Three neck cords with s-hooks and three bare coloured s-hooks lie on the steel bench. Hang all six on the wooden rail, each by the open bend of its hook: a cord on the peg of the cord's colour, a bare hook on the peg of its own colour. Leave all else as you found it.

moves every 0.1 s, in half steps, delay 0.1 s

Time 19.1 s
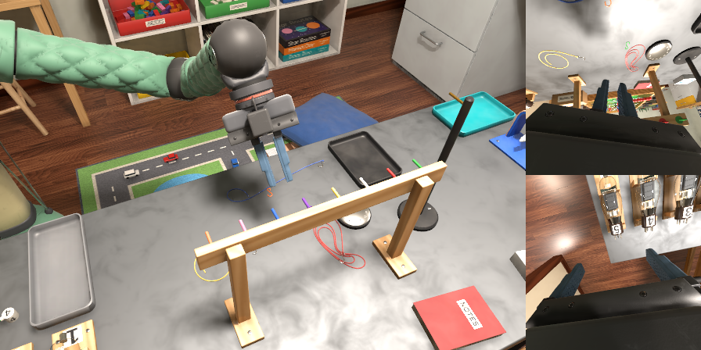C547 R368602231500600500592500539110e255598258 L511618356529580448596475515017e448646478

L488528542536502519500
L488526540534502518500
L488528540534502518500e518436510
L486530540534500518500e519414519
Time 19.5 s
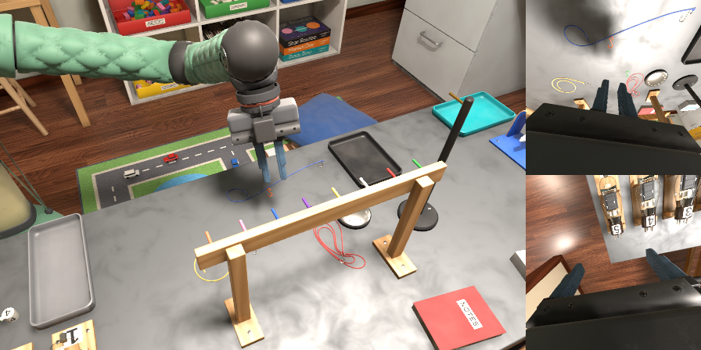C547 R367602231500600500592500539110e255598258 L508625365516594470599485508017e451635481

L488532536534500518500e519406517
L489532532532502517500e520402509
L490528522526502515500e518406504
L492524512520500511500e513424500
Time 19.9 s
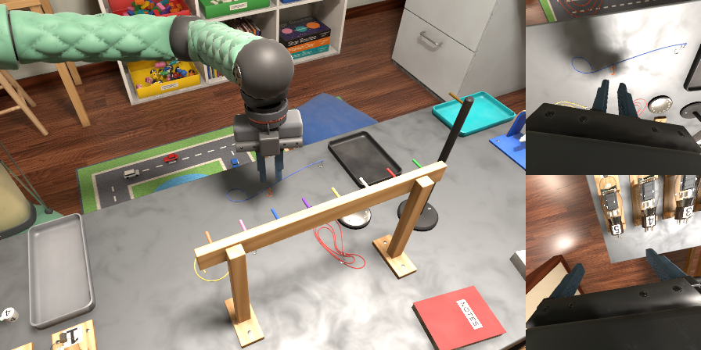C547 R367603231500600500592500539110e255598258 L507633372504600494600497506017e454619485

L496520507e510448495
L497514503e505474498
L497506503
L496498501
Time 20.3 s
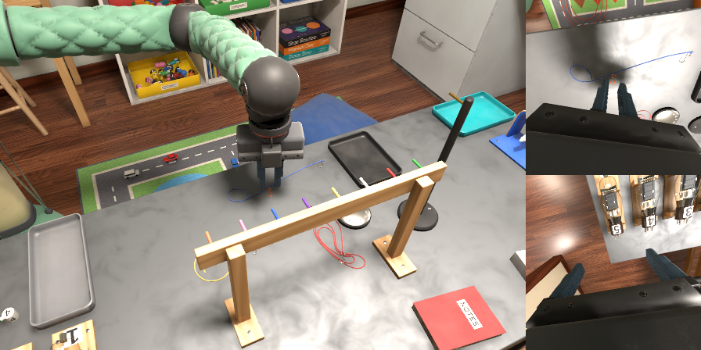C547 R368603231500600500592500539110e255598258 L506637373500600500600500506017e456612485

L496498501
hold
hold
L497510490500502500500
L498524482
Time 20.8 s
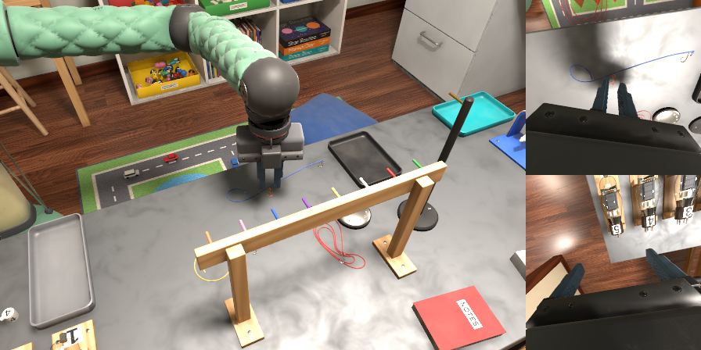C547 R367602231500600500592500539110e255598258 L506638373500600500600500506017e455613485

L498526487500502500500
L497518497
L495508502
L495502502
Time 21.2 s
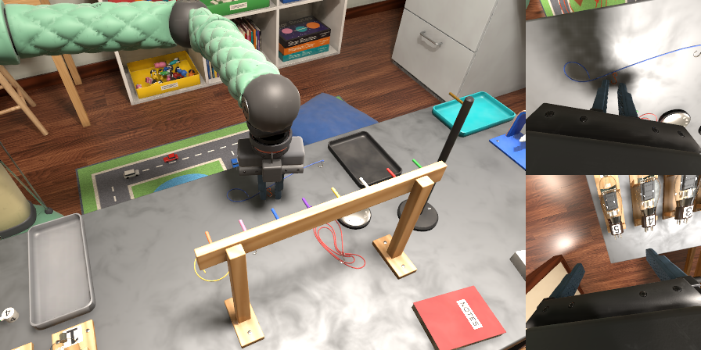C547 R368603231500600500592500539110e255598258 L507643370500600500600500504017e456610485

L496498507
L496496511
L495498513
L495496513
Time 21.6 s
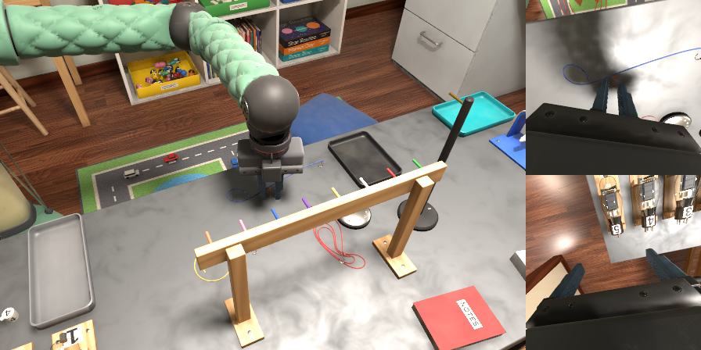C547 R367602231500600500592500539110e255598258 L506644371500600500600500504017e456612485

L495496509
hold
hold
L496498507
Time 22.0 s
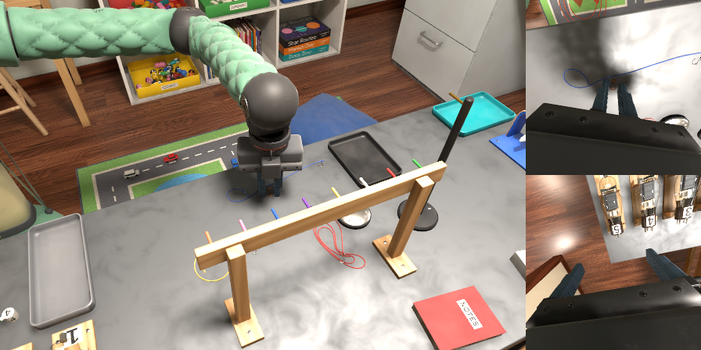C547 R368602231500600500592500539110e255598258 L506644372500600500600500504017e455615486

L497498509500500500497
hold
hold
L497498503500500500497
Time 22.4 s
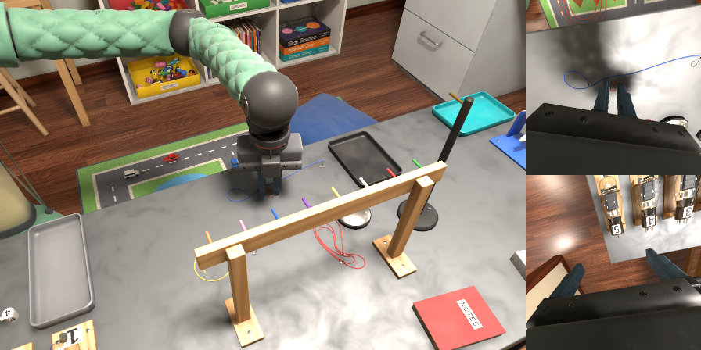C547 R367602231500600500592500539110e255598258 L506644373500600500600500504014e455616486

hold
L497498503502500501497
hold
hold
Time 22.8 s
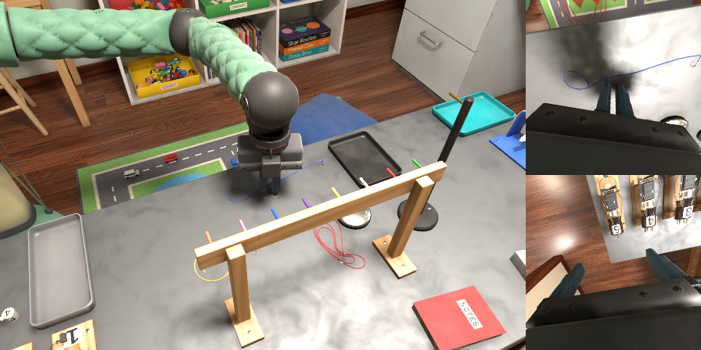C547 R368602231500600500592500539110e255598258 L506644373500600500600500504009e455616486

hold
hold
L496478501496498499500
L495458496491496497500
L492442487482494492500
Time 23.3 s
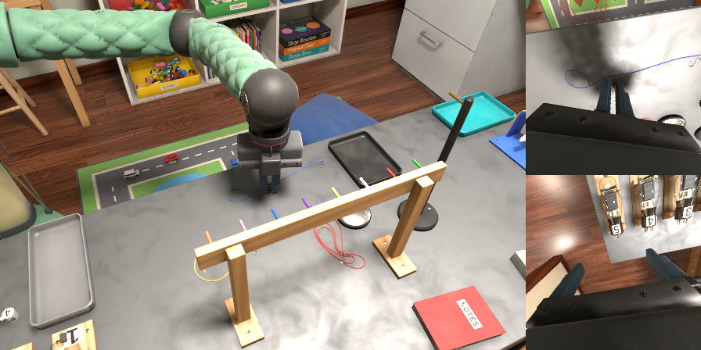C547 R368603231500600500592500539110e255598258 L506642373500600498600500505009e454617486

L488440479472492488500
L481444468467492487500
L476452460466490488500
L471458454466490488500
